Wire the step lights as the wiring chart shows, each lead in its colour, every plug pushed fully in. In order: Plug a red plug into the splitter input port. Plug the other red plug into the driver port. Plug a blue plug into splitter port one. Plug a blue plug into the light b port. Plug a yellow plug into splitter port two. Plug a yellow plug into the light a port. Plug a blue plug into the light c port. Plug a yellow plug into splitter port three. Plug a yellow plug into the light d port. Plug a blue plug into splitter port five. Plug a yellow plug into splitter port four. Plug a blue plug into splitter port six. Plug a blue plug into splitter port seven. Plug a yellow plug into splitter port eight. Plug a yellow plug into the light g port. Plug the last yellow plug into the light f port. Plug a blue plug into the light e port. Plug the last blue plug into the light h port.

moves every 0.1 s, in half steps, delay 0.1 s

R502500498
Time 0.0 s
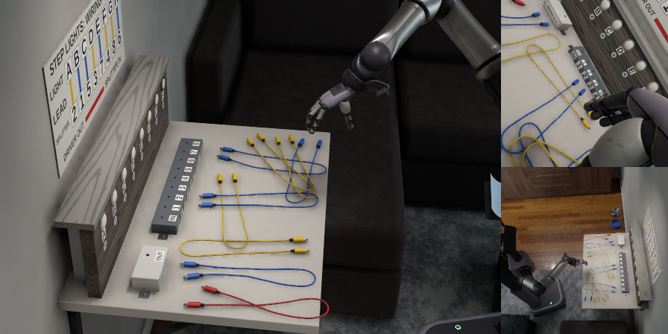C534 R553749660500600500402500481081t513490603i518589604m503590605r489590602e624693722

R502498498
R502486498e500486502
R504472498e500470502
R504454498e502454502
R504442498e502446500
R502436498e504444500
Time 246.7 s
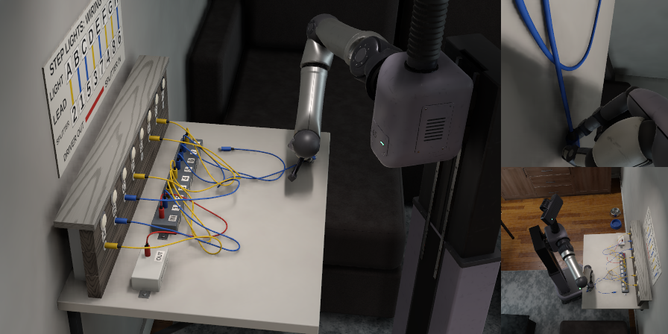C534 R545799701548578539444494582001t511529604i513549606m505537558r492534552e551712713

Rm500500497r500500498
hold
hold
Rm500500498r500501498
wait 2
Rm500501499r500501499e494492501
hold
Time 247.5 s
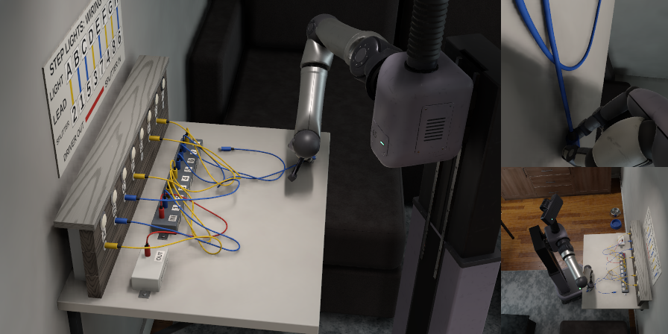C534 R545799701548578539444494582002t511529604i513549606m505537553r492535548e551712713

Re488490499
hold
Re488490499
R503508497
Re486490498
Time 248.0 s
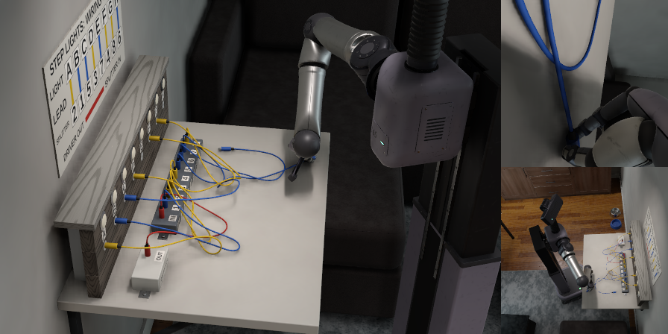C534 R545799701548578539444493582002t511529604i513549607m505538553r492536547e548711713

hold
Re482488495
R503508497e480486494
R503508497497500499500e468482488
Re465480485
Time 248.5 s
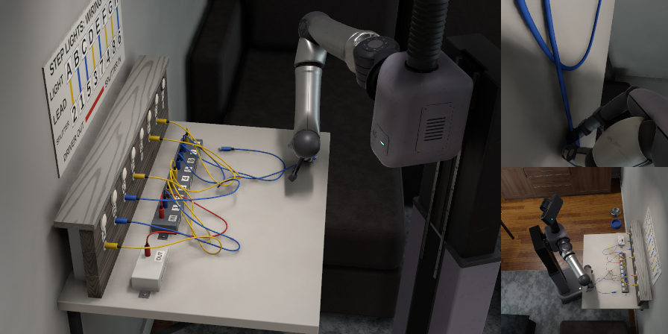C534 R545799701548578539443493582002t511529604i513550607m505538553r492536547e544709711

Re455478476
R503508497e445474470
R500502496497498499500e443470464
R495486493497494499500e467466480
R484468489499486498500
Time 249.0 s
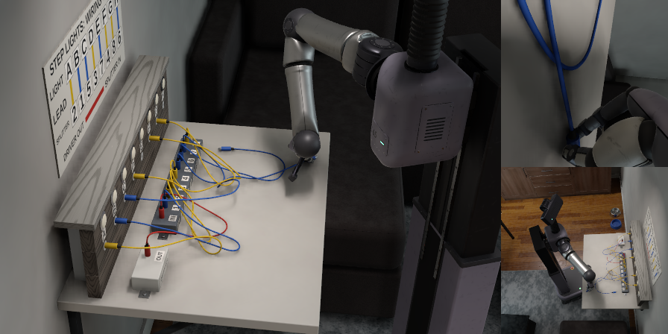C534 R545799701548578539443494582002t511529604i513550607m505538553r492536547e534704705

R466450482501468497500t501508498i502487496r500501499
R449444472502450495500t501505499i501491497r499500500
R431448467504432494500m500500502r500500501
R420456463506420493500t501507498i500492497r500499502e451444447
R418464462508412494500i500493498m500499502r500499502e447446440
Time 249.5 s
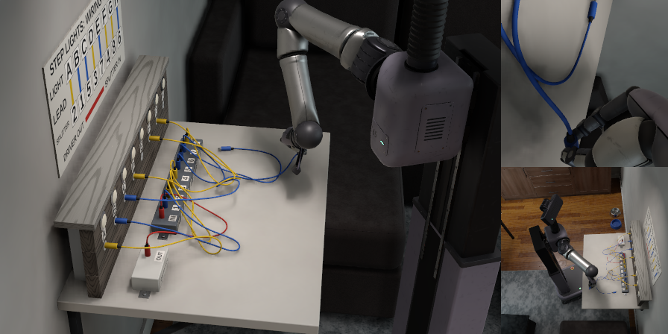C534 R537790697538577550424496565003t511527605i514547606m505538553r491536547e528695701

R422472462508408494500t502509498e451452434
R427478464509408496500t502510497i501491497e452452431
R431482467510408498500t502511497i502489496m500500499r500501499e459458431
R433484468511406500500t502512497i502488496e463464431
R437488471511406500500t502513496i502487495m500501498
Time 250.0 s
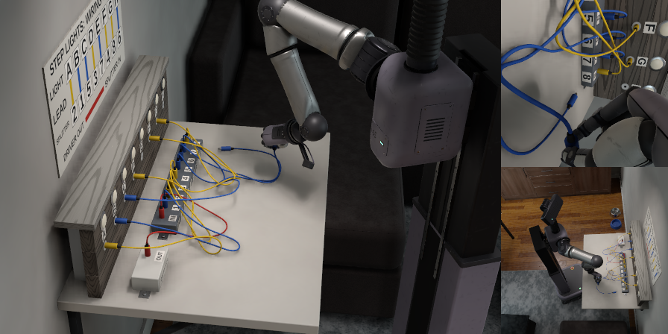C534 R519783691501573568400497504003t511527605i513547606m505537555r491535549e518686687

R438490473512406501500t503514495r500500499
R436492474510406502500t503513496
R431492473509406505500e483482453
R424492470509408505500e490484458
R409490468507414506500
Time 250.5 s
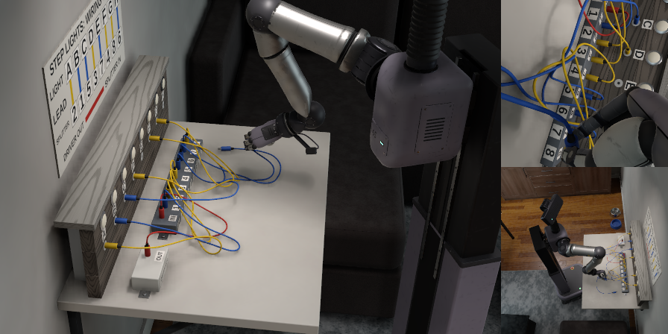C534 R503780685454567558420498439003t511527604i513547606m505538553r491536547e512682674

R395488461508422508500
R380484455506438508500
R369482446506456508500
R364478440502474505500t503512497i502488496
R369478440500484500500
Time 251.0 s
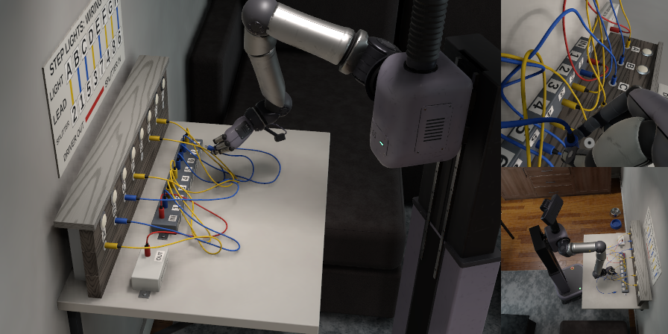C534 R479777676427562529462499408003t511527604i513547606m505538553r491536547e509679663

R386482450495484489500t503513496
R406492465493478479500
R422502482492474471500i502487495
R433508492495472469500
R444510501497476473500t502510497i502490496r500501499
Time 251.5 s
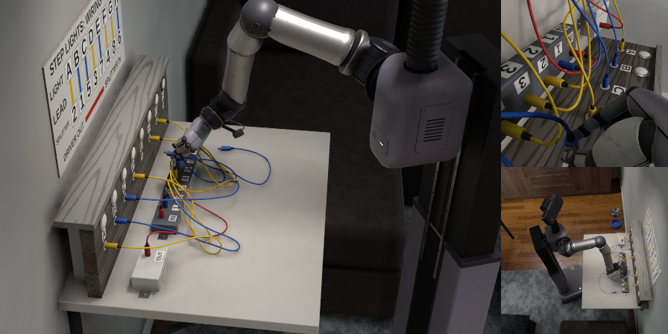C534 R456774666429569516476498403003t511527605i513547606m505538553r491536547e509677656

R457512501498482481500t502511497
R477508502500488489500i502490497
R491504500i501491497
Rt502508498i501494498m500500501r500499501
Rm500499502r500499502
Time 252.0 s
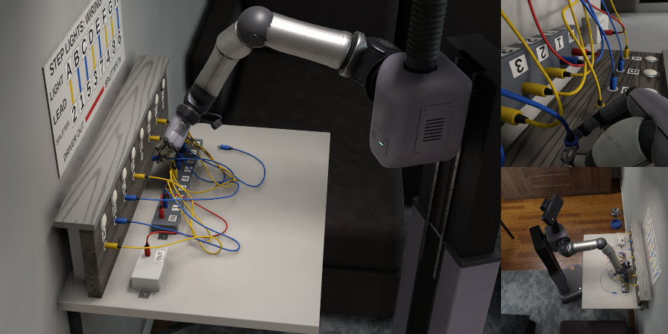C534 R447776666438578506489499401003t511527605i514548606m505538553r491537546e507683656

Ri501493498r500499503
hold
R494500501
R483496501
R479496503
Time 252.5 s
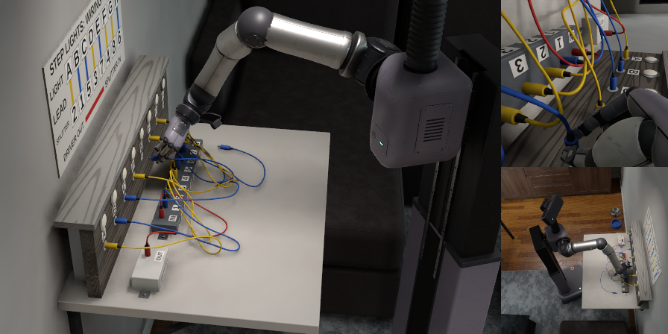C534 R447776666438578506489499401003t512527605i514548606m505537555r491535549e507683656

R481498502
R485500500
R488500499
hold
hold
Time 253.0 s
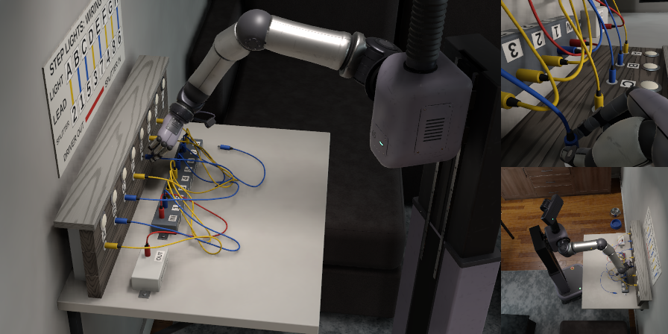C534 R443776666438578506489499401003t512527605i514548606m505537555r491535549e507685656

Rt500507498m500500501
hold
Rt500508498i501492498
Rt500510497i501491497
Rt500514496i502486495m500500499
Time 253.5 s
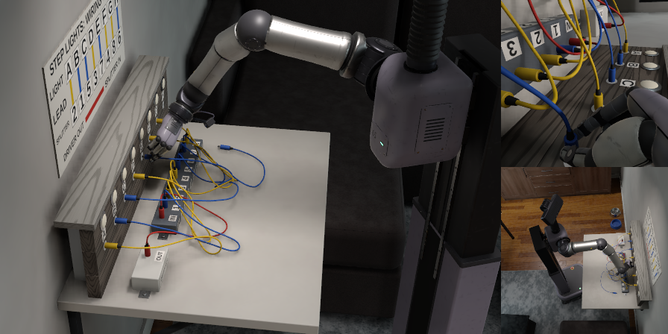C534 R443776666438578506489499401003t512527605i514548606m505537556r491535549e507685656

R497500499t502521492i504479491r500500499
R496500500t503529486i505472485
R494500501t503529486i506471485m500501498r500500498
R492500501r500501498
R489500500t503527487i505471484
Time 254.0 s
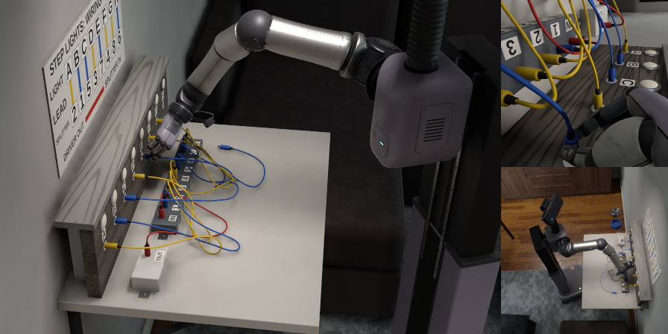C534 R442776666438578506489499401001t512529604i514547606m505537555r491535548e507685656

R489500500m500500499
R489502500
hold
hold
hold
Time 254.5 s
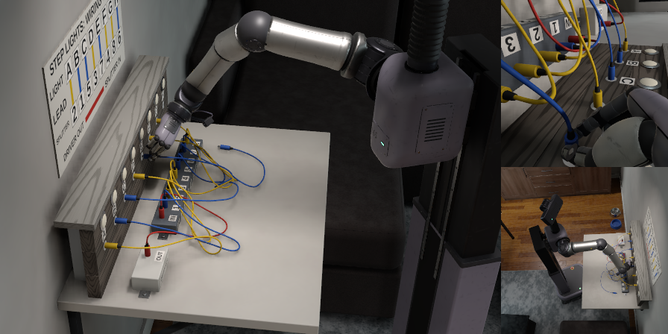C534 R442775667438578506489499401001t512529604i514547606m505538553r491536547e506686656

R489502500
R486502502
R483502501
R478502501
hold
hold
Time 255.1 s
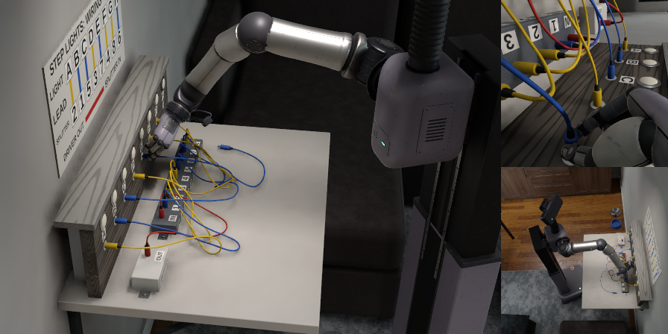C534 R441775667438578506490499401001t513529604i515547606m505538553r491536547e506687656

hold
hold
R494502501t501521491i503477489
R496502500t500507498i501492497
R498502501t500499500i500501500
R502498499t500498500i500502500
